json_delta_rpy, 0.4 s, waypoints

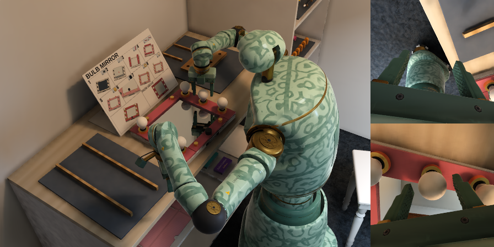R 420 -229 871, -1 1 -100, -100 -5 1, 65. L 425 314 929, 1 0 -100, 49 -87 1, 72. Base. Camera 97 1177 2029, 21 -70 -68, -97 -24 -5

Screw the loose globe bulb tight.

{"right": {"position": {"x": -1.1, "y": -15.1, "z": 69.5}, "rotation": {"roll": 0.0, "pitch": 0.1, "yaw": 0.1}}, "left": {"position": {"x": -0.1, "y": 0.0, "z": 0.0}}, "base": {"forward": -0.1, "left": 0.0, "turn_left": 0.0}}
